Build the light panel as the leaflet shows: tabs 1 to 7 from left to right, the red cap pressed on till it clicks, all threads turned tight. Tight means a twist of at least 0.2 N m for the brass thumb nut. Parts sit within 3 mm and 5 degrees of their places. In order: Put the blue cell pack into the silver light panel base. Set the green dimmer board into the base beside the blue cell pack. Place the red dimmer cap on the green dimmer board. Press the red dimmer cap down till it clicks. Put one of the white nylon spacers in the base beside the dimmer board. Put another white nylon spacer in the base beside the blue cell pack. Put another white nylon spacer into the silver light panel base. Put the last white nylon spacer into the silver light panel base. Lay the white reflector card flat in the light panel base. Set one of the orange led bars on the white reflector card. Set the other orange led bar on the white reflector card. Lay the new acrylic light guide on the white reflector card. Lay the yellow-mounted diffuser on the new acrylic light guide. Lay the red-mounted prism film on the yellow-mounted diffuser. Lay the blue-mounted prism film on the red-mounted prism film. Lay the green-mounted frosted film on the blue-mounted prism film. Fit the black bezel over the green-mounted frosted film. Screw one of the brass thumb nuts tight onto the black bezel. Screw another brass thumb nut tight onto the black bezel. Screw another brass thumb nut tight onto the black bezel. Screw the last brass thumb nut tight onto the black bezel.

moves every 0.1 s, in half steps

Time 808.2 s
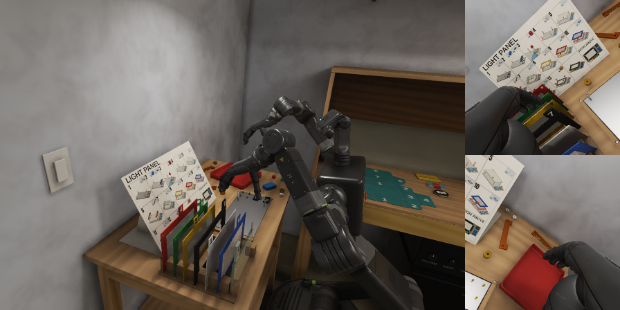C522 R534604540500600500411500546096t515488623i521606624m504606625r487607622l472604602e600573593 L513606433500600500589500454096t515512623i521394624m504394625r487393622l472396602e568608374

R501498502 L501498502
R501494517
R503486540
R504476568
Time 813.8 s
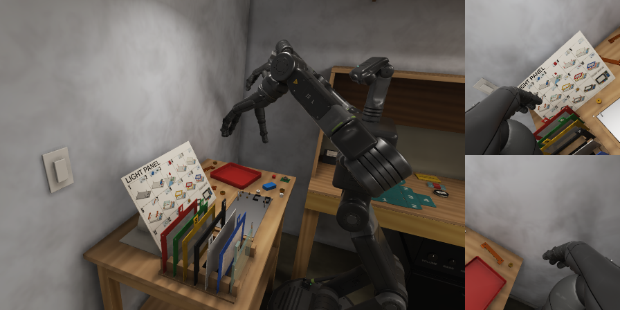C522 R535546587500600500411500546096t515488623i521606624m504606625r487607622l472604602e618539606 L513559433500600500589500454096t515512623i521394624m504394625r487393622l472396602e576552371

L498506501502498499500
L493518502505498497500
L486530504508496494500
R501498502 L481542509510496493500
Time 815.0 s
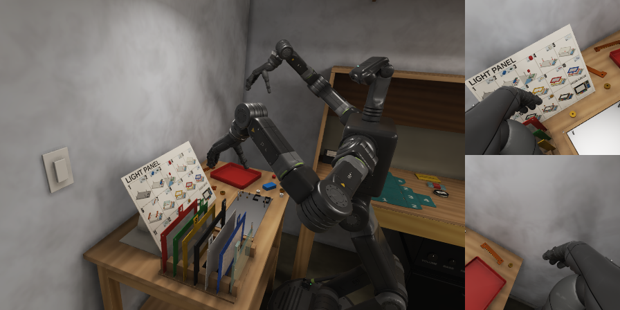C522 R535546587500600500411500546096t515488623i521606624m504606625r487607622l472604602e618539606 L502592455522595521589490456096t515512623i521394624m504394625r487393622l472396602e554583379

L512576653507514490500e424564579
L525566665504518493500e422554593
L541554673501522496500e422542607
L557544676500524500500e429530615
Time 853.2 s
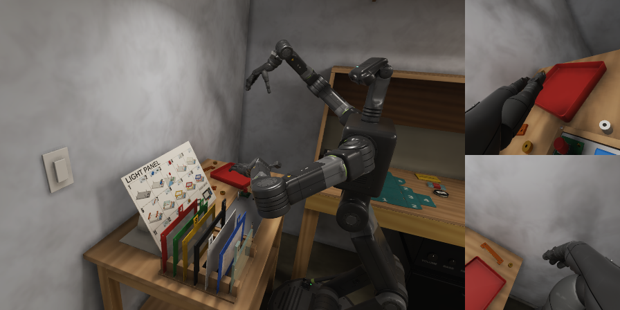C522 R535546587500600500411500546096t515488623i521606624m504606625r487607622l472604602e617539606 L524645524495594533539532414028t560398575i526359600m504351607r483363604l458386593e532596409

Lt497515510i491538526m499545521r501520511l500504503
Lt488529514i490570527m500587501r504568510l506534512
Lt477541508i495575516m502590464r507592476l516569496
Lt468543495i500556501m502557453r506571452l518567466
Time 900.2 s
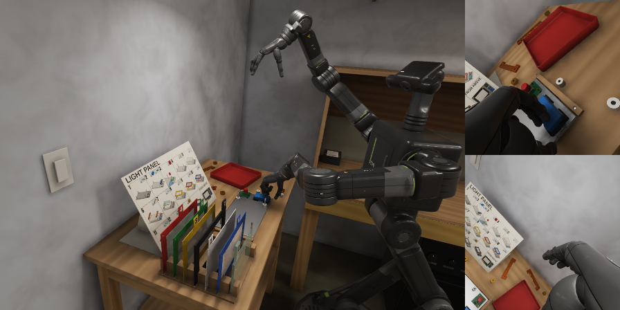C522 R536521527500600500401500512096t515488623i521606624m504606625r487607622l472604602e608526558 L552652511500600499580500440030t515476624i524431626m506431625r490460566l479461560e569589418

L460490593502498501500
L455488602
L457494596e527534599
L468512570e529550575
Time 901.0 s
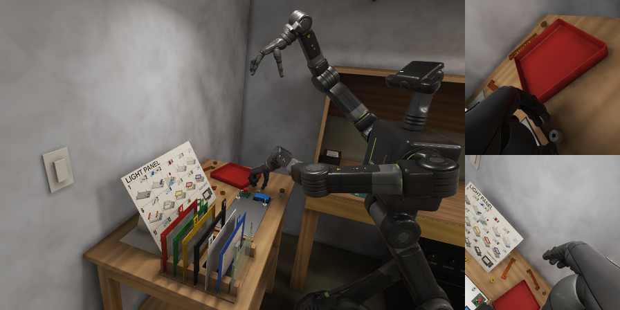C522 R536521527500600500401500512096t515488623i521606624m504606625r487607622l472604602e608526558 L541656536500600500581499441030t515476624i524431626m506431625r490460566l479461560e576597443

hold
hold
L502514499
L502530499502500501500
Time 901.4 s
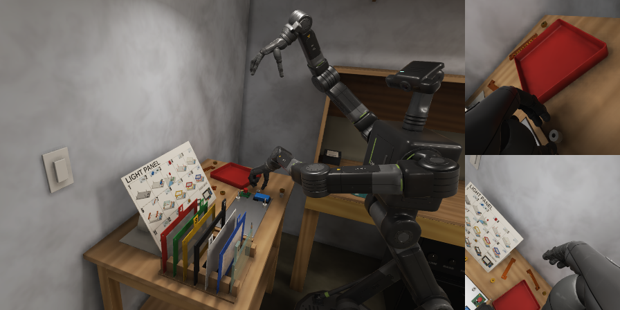C522 R536521527500600500401500512096t515488623i521606624m504606625r487607622l472604602e608526558 L541656536500600500581500441030t515476624i524431626m506431625r490460566l479461560e576598443

L503536497
L503528497
L503516497
hold
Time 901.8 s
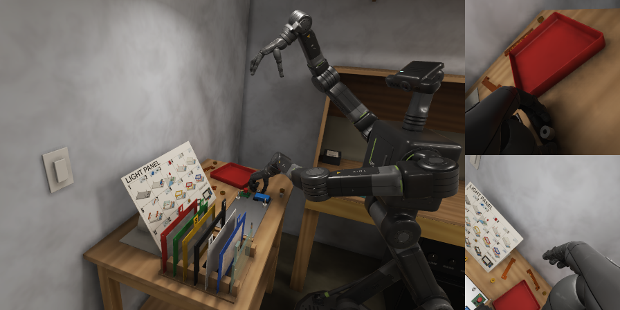C522 R536522527500600500401500512096t515488623i521606624m504606625r487607622l472604602e608526558 L542663535500600500581500441030t515476624i524431626m506431625r490460566l479461560e577602443

hold
Lt500497500i500504500m500503500
Lt500495500i500506500m500505500
Lt500495500i500506500
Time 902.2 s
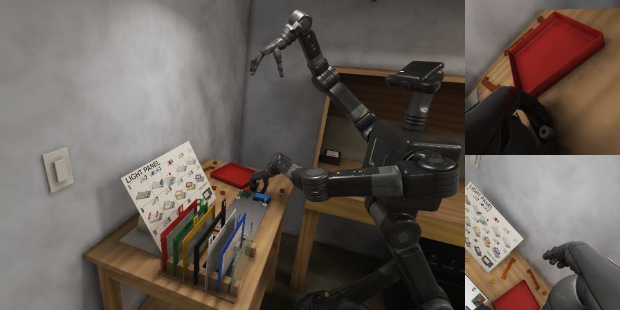C522 R536521527500600500401500512096t515488623i521606624m504606625r487607622l472604602e608526558 L542663535500600500581500441025t515474624i524434626m506433625r490460566l479461560e577602443

Lt500495500i500507500m500505500
Lt500496500i500506500m500505500
Lt500496500i500507500m500505500
Lt500496500i500507499m500505500
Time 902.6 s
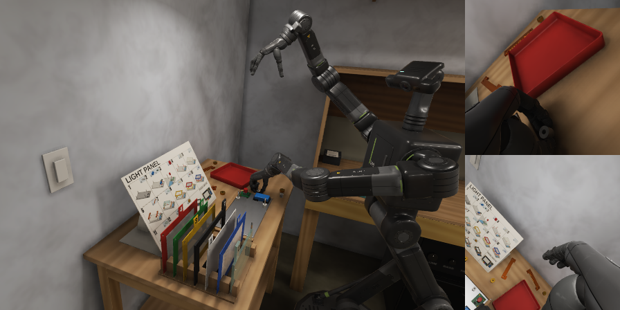C522 R536521527500600500401500512096t515488623i521606624m504606625r487607622l472604602e608526558 L542663535500600500581500441013t515469625i524442626m506439625r490460566l479461560e577602443

Lt500501500i500502499m500505500
Lt500497499i499503499m500501499
Lt501491497i499504498m500502498r500500499l500500499
Lt501488497i499505499m500502498r500500497l500500497
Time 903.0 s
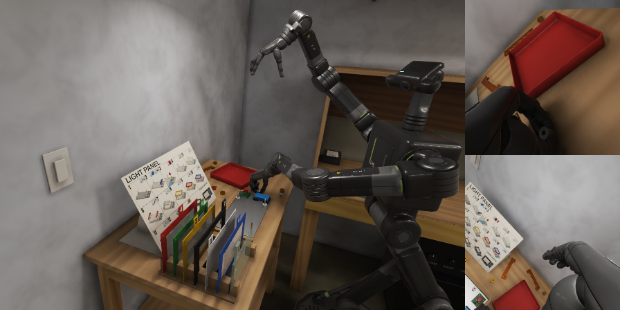C522 R536521527500600500401500512096t515488623i521606624m504606625r487607622l472604602e608526558 L542663535500600500581500441011t515468624i524444625m506441625r490460566l479461560e577602443

Ll501500497
Lm500504499r500500497
Lt500492498r500500497l501499497
hold
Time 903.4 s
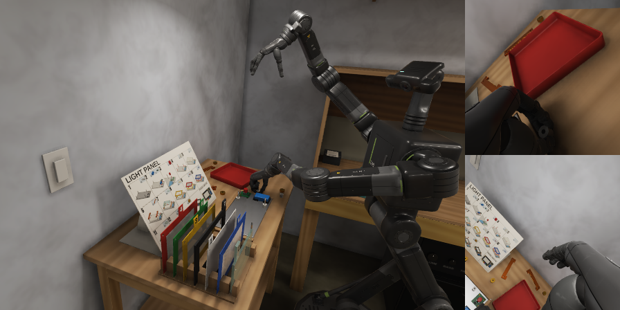C522 R536521527500600500401500512096t515488623i521606624m504606625r487607622l472604602e608526558 L542663535500600500581500441009t515467624i524444626m507440625r491460562l479461556e577602443

Lr500500497l500500498
Lr499500497l500500498
hold
L501482496t501491497r500499497l500499498
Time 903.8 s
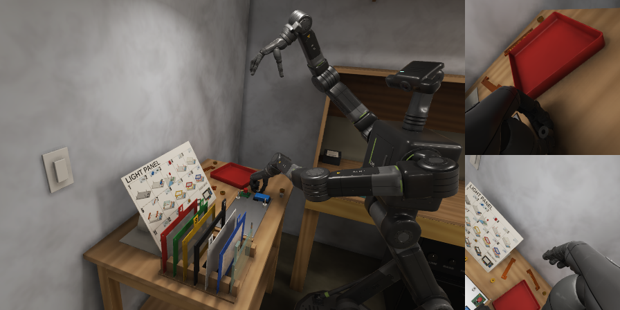C522 R536521527500600500401500512096t515488623i521606624m504606625r487607622l472604602e608526558 L542663535500600500581500441009t515467624i524444626m507441625r490460559l479460553e577602443

L498454493500498500500
L486434475499490502500
L467436445500476500500t501492498m499504498r499499499l500499499e478462461
L452454418500466500500
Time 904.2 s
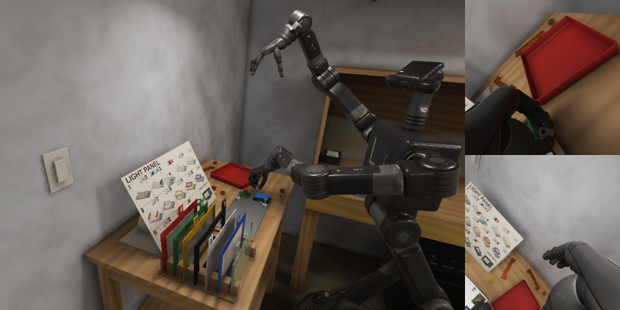C522 R536521528500600500401500512096t515488623i521606624m504606625r487607622l472604602e608526558 L539653531499600500584501446009t515467624i524444626m506441625r490459557l479459552e574597439

L443468405500460500500
L442476403500460500500t501491498m500504498r500498499
L440480402500458500500
L440480402500458500500e491486452
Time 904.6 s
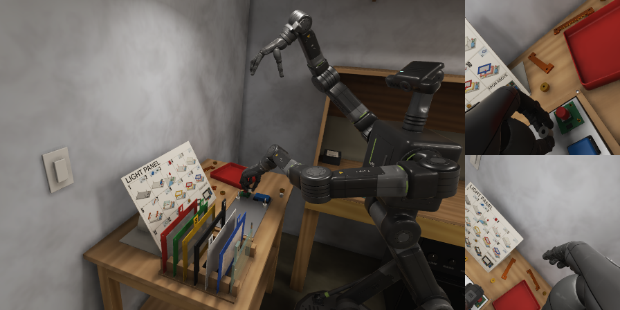C522 R536521527500600500401500512096t515488623i521606624m504606625r487607622l472604602e608526558 L527648513499600501596501471009t515467624i524445626m506441625r490457556l478459551e571594428

L442480403500458500500e491484456
L442480403500458500500e493484459
L442482403500458500500
L442480403500458500500
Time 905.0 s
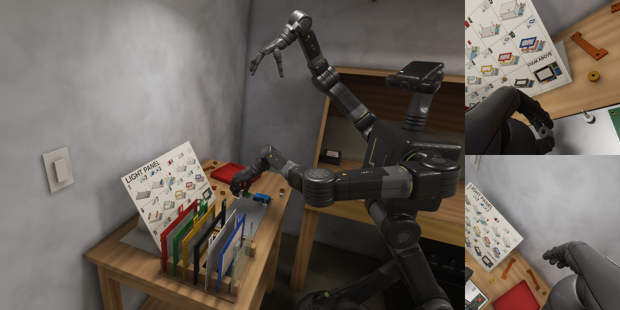C522 R536522527500600500401500512096t515488623i521606624m504606625r487607622l472604602e608526558 L515645494499600501600501499009t515467624i524445626m506441625r490457556l478459551e570592419

L440480400500458500500
L442480403500458500500
L442482403498458499500e499484481
L450490418498464499500
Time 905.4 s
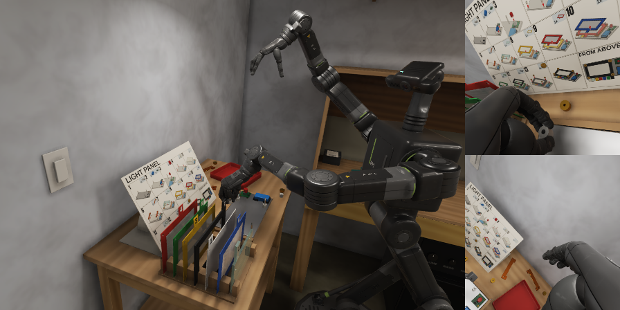C522 R536521527500600500401500512096t515488623i521606624m504606625r487607622l472604602e608526558 L503642476500600501596500527009t515467624i524445626m506441625r490457556l478459551e569590414

L462504435499472502500
L479516463499484502500
L493512481
L499502496500498500500
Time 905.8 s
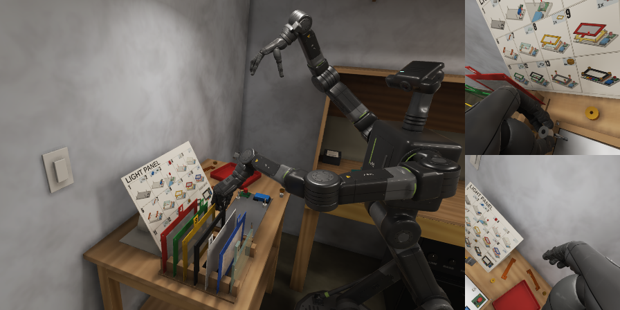C522 R536521527500600500401500512096t515488623i521606624m504606625r487607622l472604602e608526558 L498643467499600500592501540009t515467624i524445626m506441625r490457556l478459551e569590413

hold
hold
hold
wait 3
L504496501
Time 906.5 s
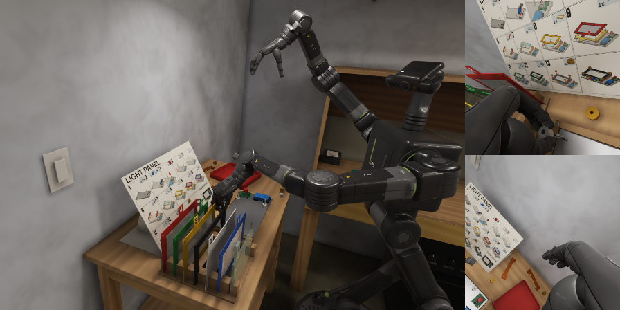C522 R536521527500600500401500512096t515488623i521606624m504606625r487607622l472604602e608526558 L498643467499600500592500540009t515467624i524445626m506441625r490457556l478459551e569590413

hold
hold
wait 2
L501502498501500502500
L501506498503500503500
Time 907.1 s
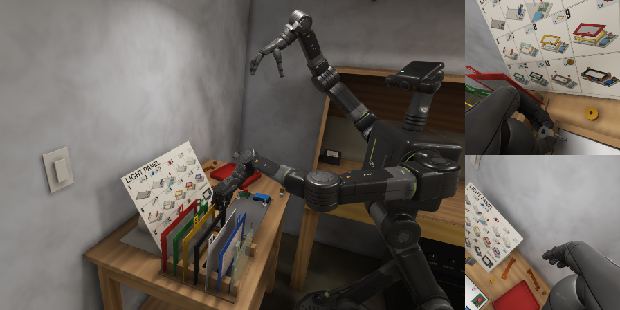C522 R536521527500600500401500512096t515488623i521606624m504606625r487607622l472604602e608526558 L498644467499600501592501540009t515467624i524445626m506441625r490457556l478459551e569590413

L501510498505500505500
L501510498
L502512499503500505500
L502512499503500503500
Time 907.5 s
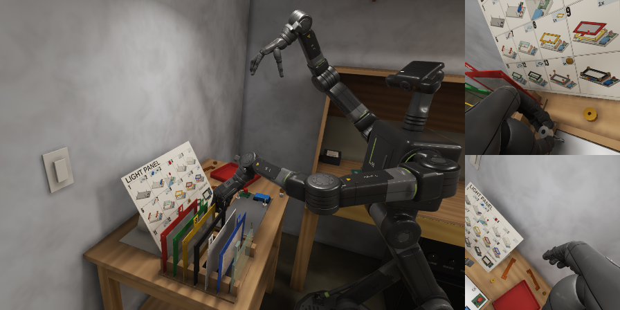C522 R536521527500600500401500512096t515488623i521606624m504606625r487607622l472604602e608526558 L497646467496600503592503540009t515467624i524445626m506441625r490457556l478459551e570592411

L502512499
L501508498
L501508498
L502510501
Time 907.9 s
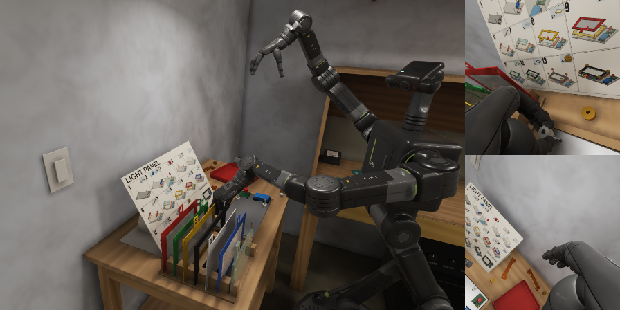C522 R536521527500600500401500512096t515488623i521606624m504606625r487607622l472604602e608526558 L497648467495600504592503540009t515467624i524445626m506441625r490457556l478459551e570594411

L502512499
L502512499
L502510499
L502510499
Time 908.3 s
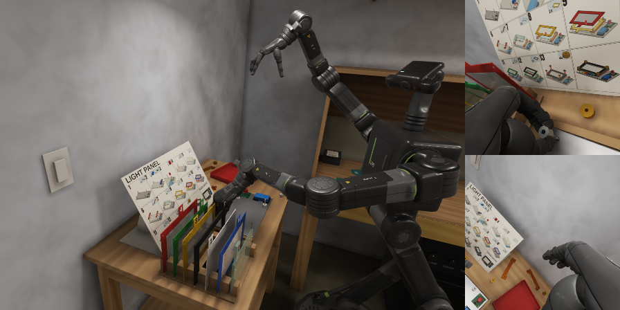C522 R536521527500600500401500512096t515488623i521606624m504606625r487607622l472604602e608526558 L497651467495600504592502540009t515467624i524445626m506441625r490457556l478459551e570595411

L502510501
L502510499
L502510501
L502510499
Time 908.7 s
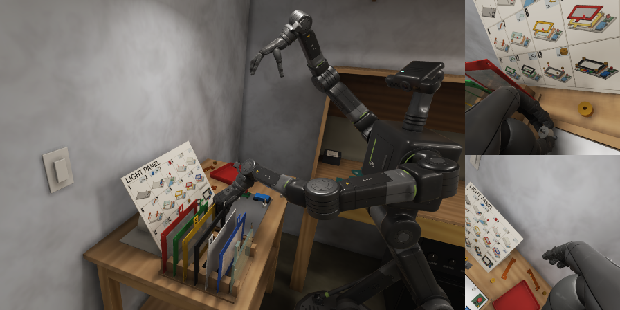C522 R536521527500600500401500512096t515488623i521606624m504606625r487607622l472604602e608526558 L497653467495600504592502540009t515467624i524445626m506441625r490457556l478459551e571596412

L502510499
L502510499
L501510498
L502510499
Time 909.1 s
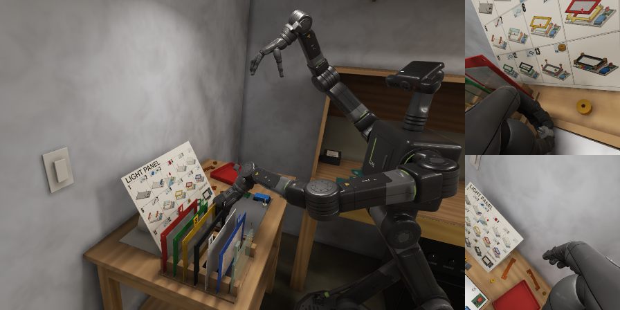C522 R536521527500600500401500512096t515488623i521606624m504606625r487607622l472604602e608526558 L497656467495600504592502540009t515467624i524445626m506441625r490457556l478459551e571597412

L502510499
L502510501i498506498
L502510501
L502510499
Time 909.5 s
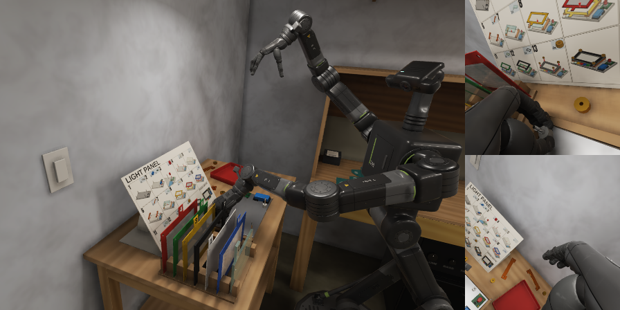C522 R536521527500600500401500512096t515488623i521606624m504606625r487607622l472604602e608526558 L497658467495600504592503540009t515467624i524445626m506441625r490457556l478459551e571599413

L502510499e499500504
L502510499
hold
hold
Lt500493498i499504498m500503499
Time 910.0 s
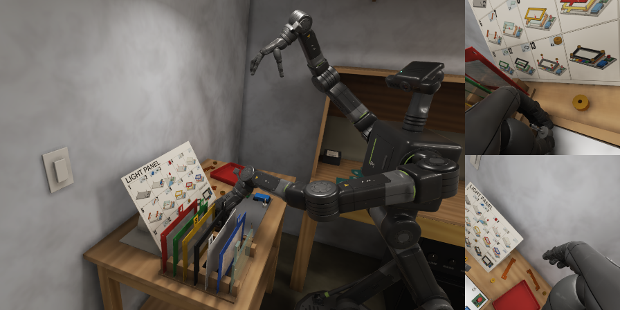C522 R536521527500600500401500512096t515488623i521606624m504606625r487607622l472604602e608526558 L497660467495600504592503540009t515467624i523445626m506441625r490457556l478459551e571599413

L501500498t500498499i500501499m500501499
Lt500501500i500499500m500499500
Lt500501500i500499500
Lt500502500i500498500m500498500
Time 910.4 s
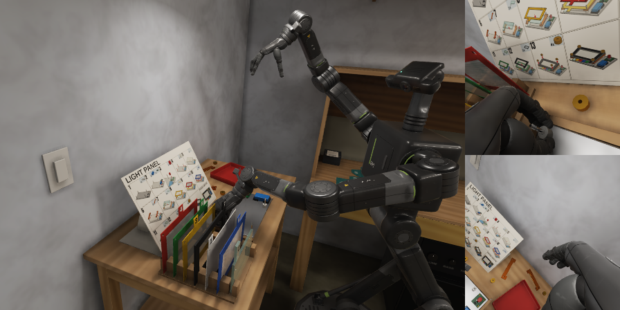C522 R536521527500600500401500512096t515488623i521606624m504606625r487607622l472604602e608526558 L497660467495600504592502540012t515469624i524443626m506440625r490457556l478459551e571599413

Lt500502500i500497500m500497500
Lt500506500i500493500m500494500r500501501l500501501
Lt500509500i500488500m500492500r500501502l501502503
Lt500510500i500491500m500495501r500502506l500502505
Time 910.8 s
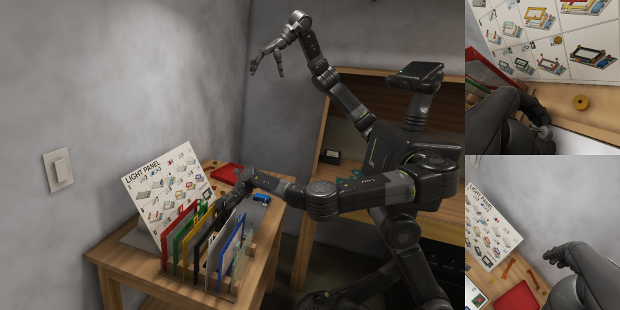C522 R536521527500600500401500512096t515488623i521606624m504606625r487607622l472604602e608526558 L497660467495600504592502540026t515474624i524434626m506433625r490458558l479460553e571599413

Lr500501504
L502494499t501505500r500503504l500500502
L502468499r500502503l501500502
L504438501t500499500i500499500m500499500r500501503
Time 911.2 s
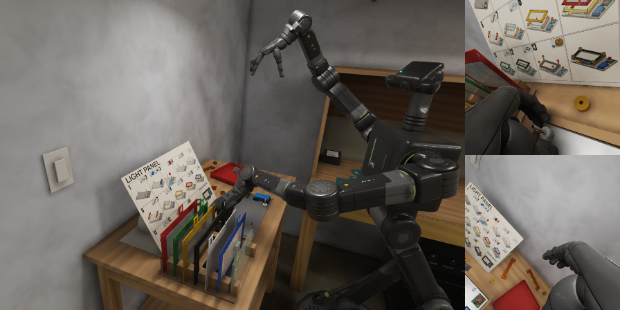C522 R536521527500600500401500512096t515488623i521606624m504606625r487607622l472604602e608526558 L497659467496600504592502540034t515480624i524431626m506432626r490461563l478461556e571598413

L507410504499502502500t500496500r500500502
L519404514500508500500r500500502l500500502e492454485
L544428535500518500500t500497500r500499502e493464488
L570466561498528499500l500500502
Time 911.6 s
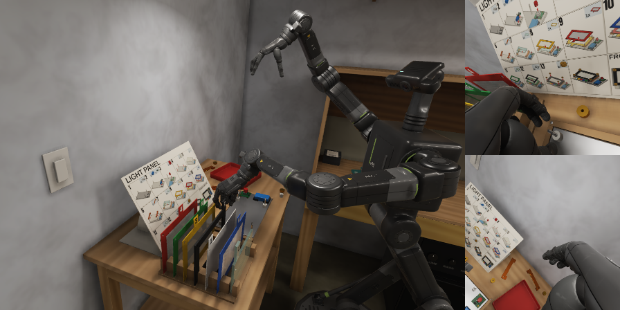C522 R536521527500600500401500512096t515488623i521606624m504606625r487607622l472604602e608526558 L503642472495600504594503533031t515476624i524430626m506431626r490460566l478461559e570591409

L589500575496536499500
L591506577498538499500
L591510577499538498500
L591510577499536498500e500506521
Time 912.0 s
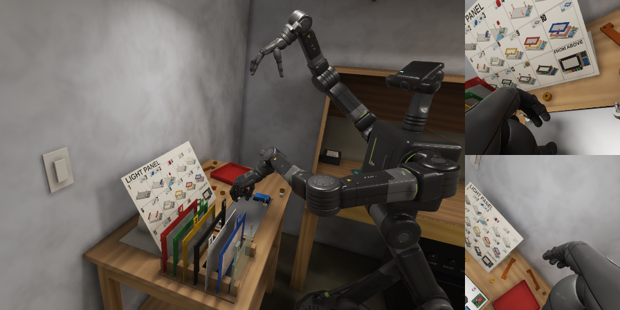C522 R536521527500600500401500512096t515488623i521606624m504606625r487607622l472604602e608526558 L520644487497600503600503508030t515476624i524430626m506431626r490460566l478461560e570592410

L590510579498536499500e499502525
L591510577498538499500
L591510577498538499500
L591510577499538498500
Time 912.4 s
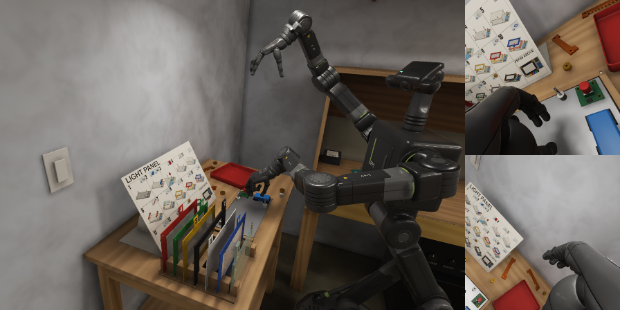C522 R536521527500600500401500512096t515488623i521606624m504606625r487607622l472604602e608526558 L537646502498600502599503483030t515476624i524430626m506431626r490460566l478461560e570594416

L590510579499538498500
L591510577498538499500e504506551
L591510575498536499500e506502554
L589510575498536499500e508504554
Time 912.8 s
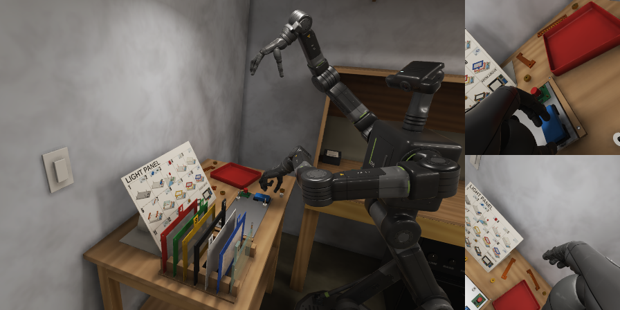C522 R536521527500600500401500512096t515488623i521606624m504606625r487607622l472604602e608526558 L552648515499600501593502462030t515476624i524430626m506431626r490460566l478461560e571595425

L587512574499536498500e513514558
L583516569498534499500e520536553
L562528553500526500500e522546539
L540538530500516500500e521552522
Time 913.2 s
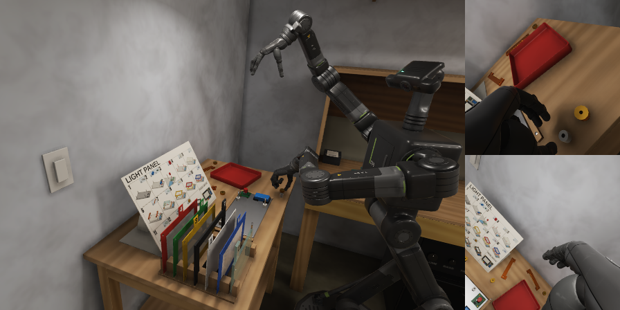C522 R536522528500600500401500512096t515488623i521606624m504606625r487607622l472604602e608526558 L569653529499600500581500442030t515476624i524430626m506431626r490460566l478461560e574600436

L518530511
hold
hold
L501498498
hold
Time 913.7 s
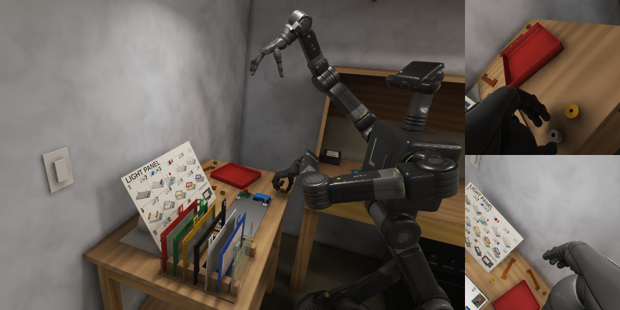C522 R536521527500600500401500512096t515488623i521606624m504606625r487607622l472604602e608526558 L570656530500600500580500440030t515476624i524430626m506431626r490460566l478461560e576605437

hold
hold
L501512496
L501526496
